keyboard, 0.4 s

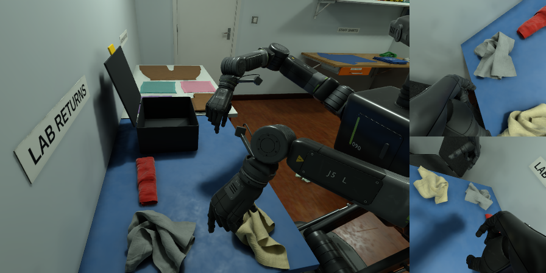R 79 385 679, 1 100 0, -48 1 -88, 24, tips 15 20 124, 15 74 125, 6 44 74, -10 40 66, -21 39 60. L 89 429 320, 25 96 9, 90 -26 35, 68, tips 15 10 124, 15 -104 124, 6 -44 74, -10 -40 66, -21 -39 60. Base. Camera 577, 3 53 84, 100 -5 0

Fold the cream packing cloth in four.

R> d13 f10 s12 i1 l1 L> d17 f8 w10 e1 l2 x8 thumb 0 -3 0 index 0 4 1 middle 1 0 -1 ring 0 0 -2 little 0 0 -1
